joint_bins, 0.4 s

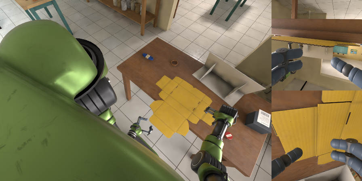R joints -4 21 67 -22 -72 -80, 667 -177 826, 29 34 -89, -11 94 33, 47, tips 0 -33 130, 12 31 131, -12 31 131. L joints -97 -28 81 -64 -106 35, 298 111 802, 92 -32 -22, 33 94 0, 47, tips 0 33 129, 12 -31 131, -12 -31 131. Torso joints 692. Base. Camera 81 46 1680, 34 34 -88, 70 -72 0

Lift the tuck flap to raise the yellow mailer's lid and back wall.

128 128 127 128 128 128 95 128 128 128 128 128 128 128 128 128 128 138 110 130 131 135 95 128 128 128 128 128 128 128 128 128 128 128 128 128
